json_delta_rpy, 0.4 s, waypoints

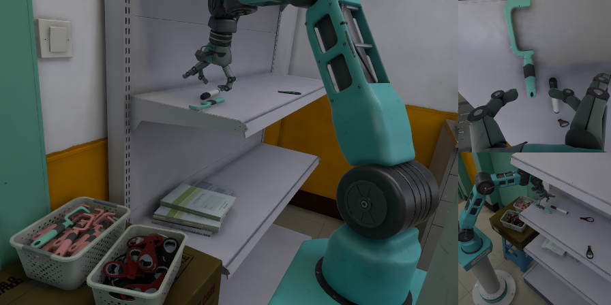R 512 -288 1144, 17 -17 -97, 99 -1 17, 42, tips 0 -31 109, 19 85 109, 0 26 109, -19 85 109. Camera 43 560 1299, 40 -85 -34, -89 -45 10

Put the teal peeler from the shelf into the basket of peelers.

{"arm": {"position": {"x": 2.6, "y": -1.5, "z": -0.9}, "rotation": {"roll": -0.1, "pitch": 0.5, "yaw": 0.4}, "grip": 0.37, "thumb": {"thumb_x": 0.0, "thumb_y": 3.7, "thumb_z": -0.9}, "index": {"index_x": 0.0, "index_y": 1.6, "index_z": -0.8}, "middle": {"middle_x": 0.0, "middle_y": 0.6, "middle_z": 0.1}, "ring": {"ring_x": 0.0, "ring_y": 1.6, "ring_z": -0.8}}}
